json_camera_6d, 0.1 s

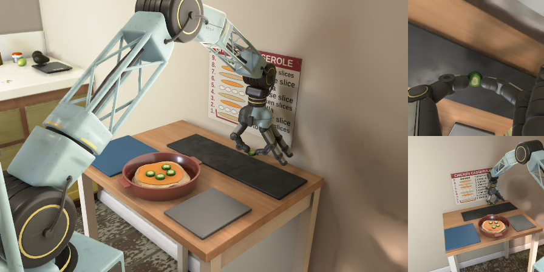R 170 57 1338, -2 91 41, 91 19 -37, 20, tips 0 -24 158, 30 119 162, 0 19 161, -30 115 165. Base. Camera 1496, 2 -92 -40
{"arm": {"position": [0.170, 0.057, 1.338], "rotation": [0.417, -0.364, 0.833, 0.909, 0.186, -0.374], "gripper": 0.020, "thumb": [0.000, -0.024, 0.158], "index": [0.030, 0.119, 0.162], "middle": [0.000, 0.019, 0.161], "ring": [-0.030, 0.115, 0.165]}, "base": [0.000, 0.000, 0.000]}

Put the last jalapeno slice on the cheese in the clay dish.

{"arm": {"position": [0.124, 0.047, 1.318], "rotation": [0.441, -0.355, 0.825, 0.898, 0.185, -0.400], "gripper": 0.005, "thumb": [0.000, -0.023, 0.157], "index": [0.030, 0.119, 0.162], "middle": [0.000, 0.016, 0.159], "ring": [-0.030, 0.119, 0.162]}, "base": [0.000, 0.000, 0.000]}
